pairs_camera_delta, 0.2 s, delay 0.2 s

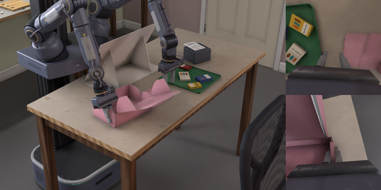R -143 111 1951, 27 94 21, -72 35 -60, 9. L 133 -68 2236, 2 86 51, -72 37 -58, 40. Base. Camera 1897, 0 -87 -50

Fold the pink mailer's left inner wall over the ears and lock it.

R: position x=+0 y=+15 z=+9 rotation rx=-0.1 ry=-0.2 rz=+0.4 grip=-1 | L: position x=+0 y=+1 z=+0 | base forward=+0 left=+0 turn_left=+0.0
